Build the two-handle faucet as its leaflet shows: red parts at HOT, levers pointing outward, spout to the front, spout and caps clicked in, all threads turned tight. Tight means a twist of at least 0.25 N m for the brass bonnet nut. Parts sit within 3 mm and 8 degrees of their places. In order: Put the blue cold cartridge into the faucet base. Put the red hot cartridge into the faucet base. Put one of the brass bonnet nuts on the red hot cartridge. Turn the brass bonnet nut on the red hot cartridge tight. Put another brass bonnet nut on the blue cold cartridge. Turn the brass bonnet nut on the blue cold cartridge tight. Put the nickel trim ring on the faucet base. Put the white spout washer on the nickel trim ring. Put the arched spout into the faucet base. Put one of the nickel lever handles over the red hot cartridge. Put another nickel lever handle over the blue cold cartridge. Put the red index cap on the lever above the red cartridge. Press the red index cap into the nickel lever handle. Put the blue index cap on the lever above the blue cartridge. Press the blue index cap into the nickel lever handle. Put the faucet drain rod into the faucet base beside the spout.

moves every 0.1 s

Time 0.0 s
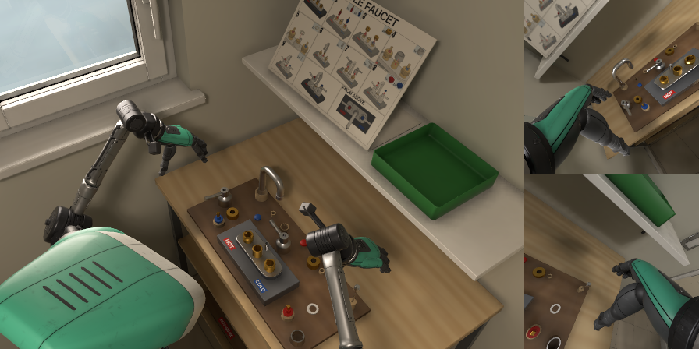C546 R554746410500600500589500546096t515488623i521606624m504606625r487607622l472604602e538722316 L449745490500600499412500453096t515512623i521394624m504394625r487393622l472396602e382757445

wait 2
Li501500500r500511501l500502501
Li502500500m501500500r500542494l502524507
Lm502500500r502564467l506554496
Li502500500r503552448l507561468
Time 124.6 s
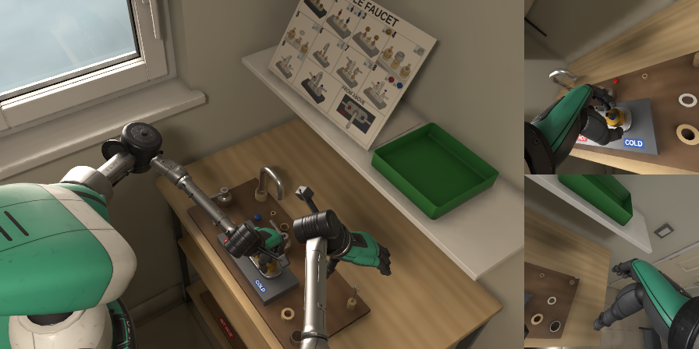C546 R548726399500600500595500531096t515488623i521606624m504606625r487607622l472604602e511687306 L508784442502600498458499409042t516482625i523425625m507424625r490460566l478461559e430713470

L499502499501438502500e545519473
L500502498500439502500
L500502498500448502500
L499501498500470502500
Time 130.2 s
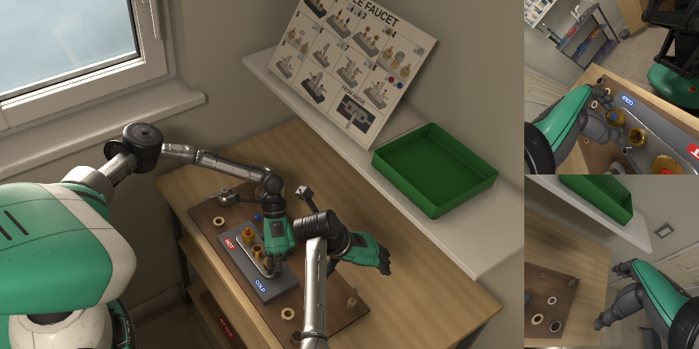C546 R548726399500600500595500531096t515488623i521606624m504606625r487607622l472604602e511687306 L508785442498600500481500598041t516481625i523425625m506425625r490457556l478459551e429711470

L499498501500445499500r500502507l501502506
L499499500500453499500t499500500i500499500r500501504l500500504
L499500499500458499500r500499504l500500502
L499499499500461499500r500500502l500500502
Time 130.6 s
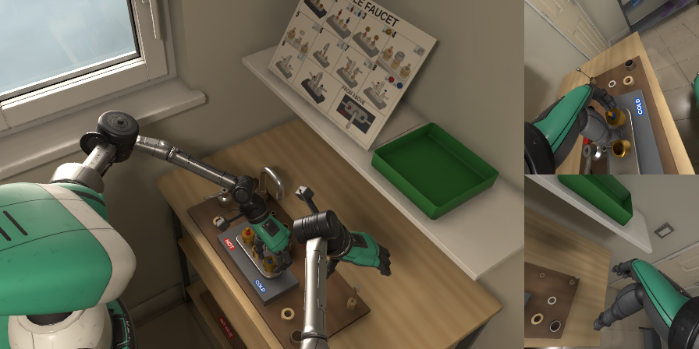C546 R548726398500600500595500531096t515488623i521606624m504606625r487607622l472604602e511687306 L508785443498600499417499556042t515482625i524425625m506425625r490458563l478460557e415707475

L499498499500465499500r500500502
L499499499500467499500
L499500498500467500500r500501501l500500501
L499500499500464500500r500501501
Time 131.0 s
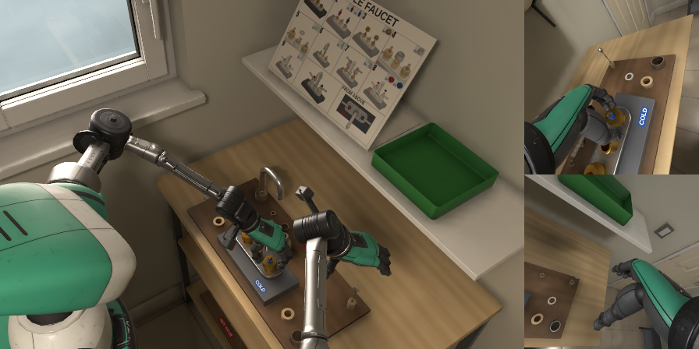C546 R548726398500600500595500531096t515488623i521606624m504606625r487607622l472604602e511687306 L507785442499600499401499511042t515482625i524424625m506425625r490459565l478460559e410706475

L500499499500461500500
L501499500501459500500r500500501
L501500500501452500500r500500501l501501501e523510496
L501500500501444500500
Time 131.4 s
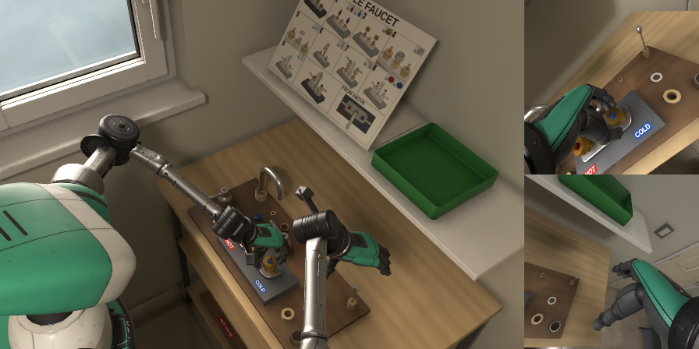C546 R548726399500600500595500531096t515488623i521606624m504606625r487607622l472604602e511687306 L507785442500600498414500450042t515482625i524424625m506425625r490460566l479461559e415709474

L501499500501439500500
L501500500501438501500e550518481
L501500499501438502500
L501500499501438502500
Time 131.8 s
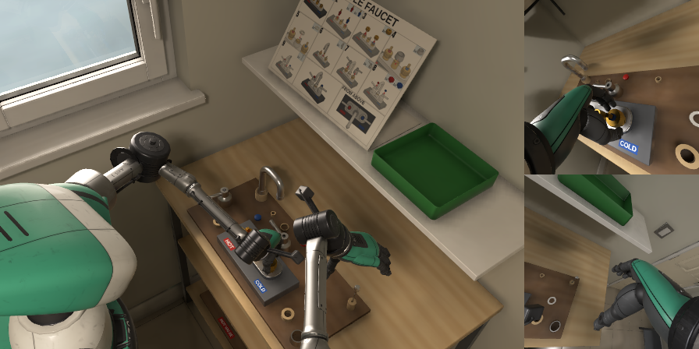C546 R548726398500600500595500531096t515488623i521606624m504606625r487607622l472604602e511687306 L508785442502600499483499401042t515482625i524424625m506425625r490460566l479461560e433717468

L500502498501439502500e541519471
L499502498501443502500
L499501498500463502500
L499501499500485502500
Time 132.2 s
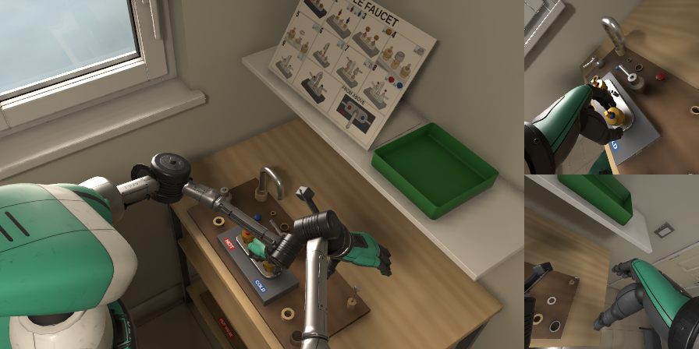C546 R549726398500600500595500531096t515488623i521606624m504606625r487607622l472604602e511688306 L508786442501600500547500411042t515482625i524424625m506425625r490460566l479461560e445724458

hold
L499499500500500500500
hold
hold
Lt500496500i500503500m500503500
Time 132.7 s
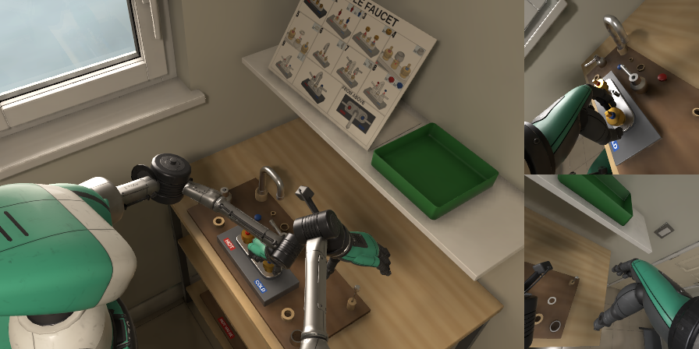C546 R548726398500600500595500531096t515488623i521606624m504606625r487607622l472604602e511687306 L508786442500600500547500412042t515482625i524424625m506425625r490460566l479461560e446724457

Lt500494500i500505500m500505500
Lt500494500i500505500m500505500
Lt500494500i500505500m500505500
Lt500498500i500499500m500500499
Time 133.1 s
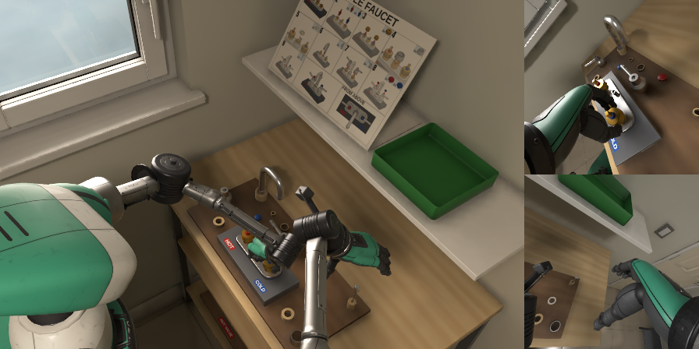C546 R548726399500600500595500531096t515488623i521606624m504606625r487607622l472604602e511688306 L508786442500600500547500412033t515477625i524428626m506429626r490460566l479461560e446724457

Lt501486496i499507498m500507497r500500499l500500499
Lt503472490i498514496m499513495r500500497l500500497
Lt504463484i498520494m499519493l501500497
L500499500500504500500t504464485r500500497
L500499500500522500500i498520494m500518493r500500497l501499497
